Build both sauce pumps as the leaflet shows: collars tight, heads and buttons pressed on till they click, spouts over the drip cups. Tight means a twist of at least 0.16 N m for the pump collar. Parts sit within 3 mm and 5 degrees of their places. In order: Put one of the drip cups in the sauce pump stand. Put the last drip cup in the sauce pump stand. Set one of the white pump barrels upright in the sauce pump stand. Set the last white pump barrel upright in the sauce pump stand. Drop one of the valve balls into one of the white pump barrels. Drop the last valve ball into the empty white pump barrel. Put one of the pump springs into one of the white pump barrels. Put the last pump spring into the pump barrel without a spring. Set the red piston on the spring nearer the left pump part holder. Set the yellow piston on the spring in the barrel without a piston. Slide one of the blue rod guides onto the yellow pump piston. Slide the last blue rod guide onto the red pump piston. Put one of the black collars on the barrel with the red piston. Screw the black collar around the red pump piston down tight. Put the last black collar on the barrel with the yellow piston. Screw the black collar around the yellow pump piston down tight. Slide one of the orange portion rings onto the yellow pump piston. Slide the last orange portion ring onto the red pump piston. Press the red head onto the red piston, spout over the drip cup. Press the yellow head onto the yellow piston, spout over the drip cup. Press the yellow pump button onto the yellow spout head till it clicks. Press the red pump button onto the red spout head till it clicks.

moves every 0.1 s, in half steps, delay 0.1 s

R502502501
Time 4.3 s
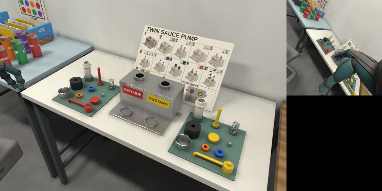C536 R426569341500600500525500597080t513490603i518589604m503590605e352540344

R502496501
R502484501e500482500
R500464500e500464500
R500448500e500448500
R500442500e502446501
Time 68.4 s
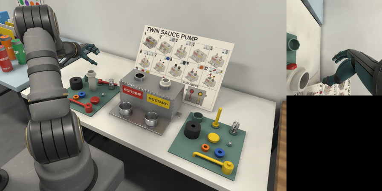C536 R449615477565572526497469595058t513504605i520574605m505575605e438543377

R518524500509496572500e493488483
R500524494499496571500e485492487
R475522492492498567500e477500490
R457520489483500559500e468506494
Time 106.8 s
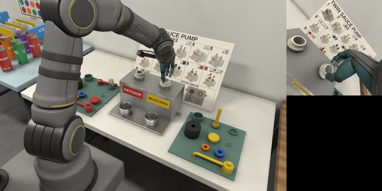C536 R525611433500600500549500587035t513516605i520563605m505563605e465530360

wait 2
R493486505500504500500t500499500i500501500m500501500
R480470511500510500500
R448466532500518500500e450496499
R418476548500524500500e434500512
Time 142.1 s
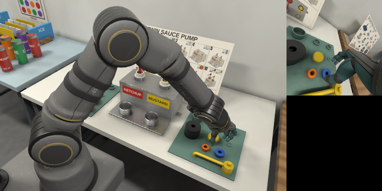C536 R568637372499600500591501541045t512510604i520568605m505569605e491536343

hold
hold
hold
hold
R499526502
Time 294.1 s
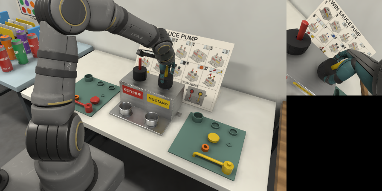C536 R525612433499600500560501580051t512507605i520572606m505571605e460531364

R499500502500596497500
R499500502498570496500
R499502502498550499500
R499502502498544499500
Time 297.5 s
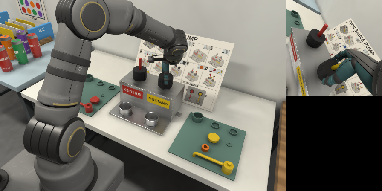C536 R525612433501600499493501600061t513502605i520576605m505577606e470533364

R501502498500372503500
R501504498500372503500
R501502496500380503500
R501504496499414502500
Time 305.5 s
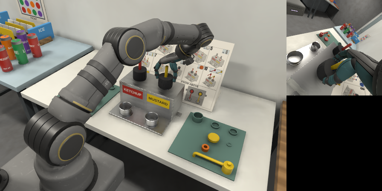C536 R525612433500600500410500544054t512505605i520571605m506571606e490555376

R502502501500512500500
R500502500500524500500t501514499i499491499m500491498
R500500500500544500500i499491500
R500500500500566500500
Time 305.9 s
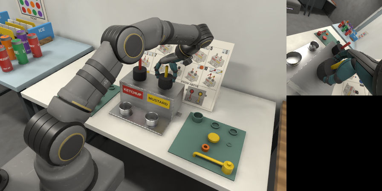C536 R525612433500600500415500552052t513506605i520570605m506570605e489553375

R500500500500592500500
R501502498501610498500
R501502498501620498500e422428459
R501502498500624500500
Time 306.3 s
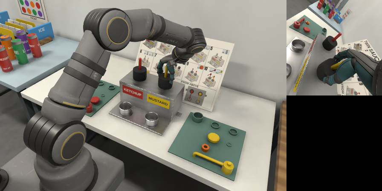C536 R525612433500600500455500589052t512506605i520570605m506570605e481542370

R501502498500624500500
R500502497500624500500
R500504497498624499500
R498506499498624499500e405498524
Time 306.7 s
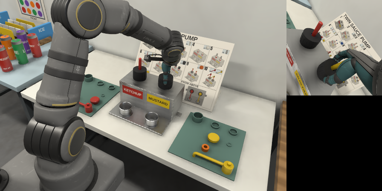C536 R525612433499600500528501596051t512506605i520570605m506570605e468533363

R498506499498622499500
R498504499498622499500
R500502500498622499500
R499500502498624496500e383636613
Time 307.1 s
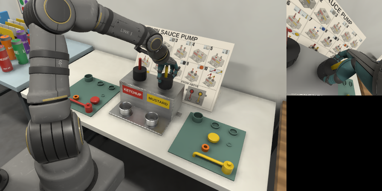C536 R525613433498600500585502552051t513507605i520571605m506571605e450535370

R497500503497624497500
R497500503497624497500
R497502503498624499500
R499502502498618499500
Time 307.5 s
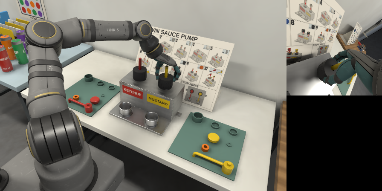C536 R525612433499600501598501481051t512506605i520571605m506571605e435557387

R497502500497584500500
hold
hold
hold
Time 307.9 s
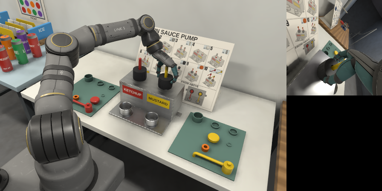C536 R525612433500600501579500439051t512506605i520571605m506571605e443568394

hold
Rt501507500i500495500m500496500
Rt499500500i500500501m500499500
Rt500499500i500501500m500501500
R499502502500492500500t500498500i500501500m500501500
R499502502500468500500t500498500i500501500m500502500
R499502502500438500500t500497500i500502500m500502500e455470479
R500502500500408500500i499503500m500502500
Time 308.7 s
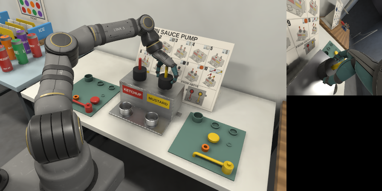C536 R525612433500600500582500443056t512504605i521574606m506574605e442567394

R501502498500388500500i500502500m500502500
R501502498500376500500
R501504498500372500500
R501506498500372500500
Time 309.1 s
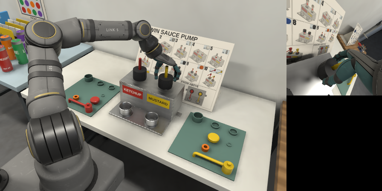C536 R525612433499600500600501501061t512502605i520576606m506576605e436554386

R501506498500374500500
R501502498501376498500t501500500e640414394
R502494501503376500500
R502490501503376500500
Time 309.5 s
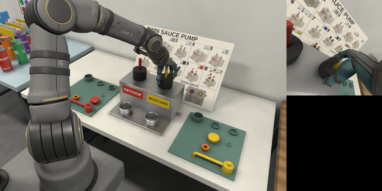C536 R525614433499600498572502570061t512502605i521576606m506576605e454534368

R503492503504372501500
R503496503504370501500e579532519
R502500501503370503500
R502500501502372504500
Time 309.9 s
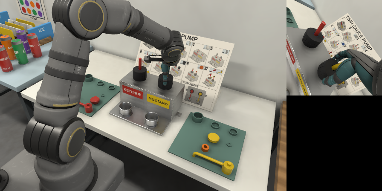C536 R525613433501600499504501600061t513502605i521576606m506576605e470533363

R501502498500372503500
R503504497500372503500
R503504497500376503500
R503504497497412503500
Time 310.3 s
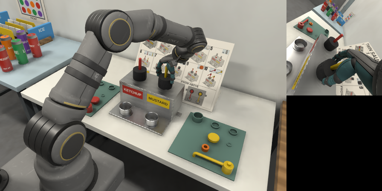C536 R525612433501600500433501575061t513502605i521576606m506576605e484545371

R501504496499452502500
R500502497499486502500
R498502499
hold
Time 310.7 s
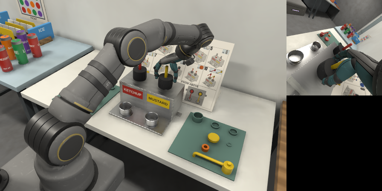C536 R525612433500600500410500543061t513502605i521576606m506576605e491555375

hold
hold
Rt500504500i499497500m500495500
R500502500500502500500
Rt500504500m500495500
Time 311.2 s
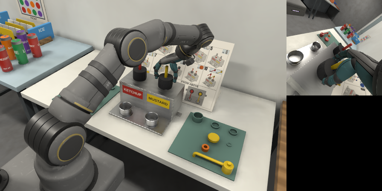C536 R525612433500600500410500543060t513503605i520575606m506575605e491555375

Rt500499500i500497500m500495500
R500502500500502500500m499500500
Ri500497500
Rm500501500
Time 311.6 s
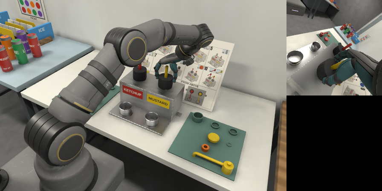C536 R525612433500600500410500544055t513503605i520572606m505572606e491555375

R500502500500504500500t500502500i500501500m500498500
R500502500500512500500t500511500i500497500m500494499
R500502500500524500500t501519499i499493499m500490498
R500502500500544500500t501521498i499491499m500490498
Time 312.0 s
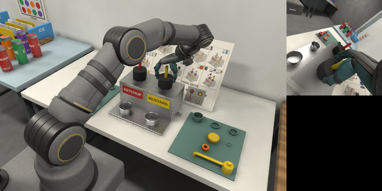C536 R525613433500600500412500548053t513506605i520571606m505571605e490554375

R500502500500568500500t501521498i499490499m500488498e459444477
R500500500500592500500t501521497
R500500500500610500500
R500500500500620500500
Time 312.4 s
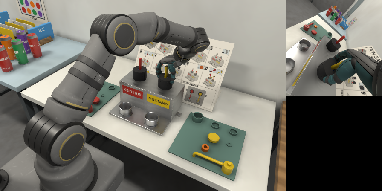C536 R525613433500600500439500580051t513506605i520570605m505570605e484545371

R500500500500622500500
R500500500500624500500
R501502498498624499500
R500502497498624499500e417476494
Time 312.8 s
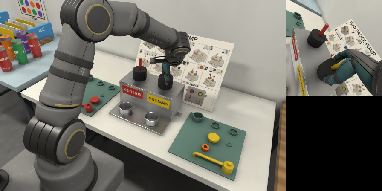C536 R525613433499600500509500600051t512506604i520570605m505570605e472534364

R498504499498622499500
R498504499498622499500
R500504500498624499500
R500500500497624497500e358606612
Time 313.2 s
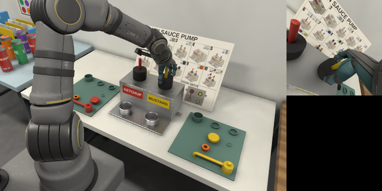C536 R525613433498600500574501567051t513508604i520571605m505571605e457532365

R499498502498624496500
R499498502497624497500
R499500502497624497500
R500500503498624499500
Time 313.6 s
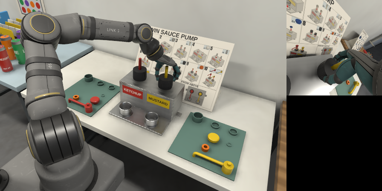C536 R525613433499600501600501499051t513507604i520571605m505571605e436551383

R499500502498618499500
R498500499498584499500t505519498i499489499m499486497
hold
R498502499500498500500t509519498
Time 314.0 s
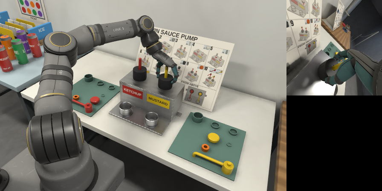C536 R525613433501600500581499441050t508508604i522570605m506572606e442567394

Rt511519498i496490499
R500500500
hold
Rt511520498
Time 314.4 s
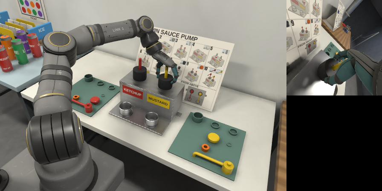C536 R525613433501600500583499445051t509507604i521570605m505571605e442567394

hold
R500500500500512500500
R500502500500528500500
R500502500500542500500t512520497i497489499
R498502499500548500500
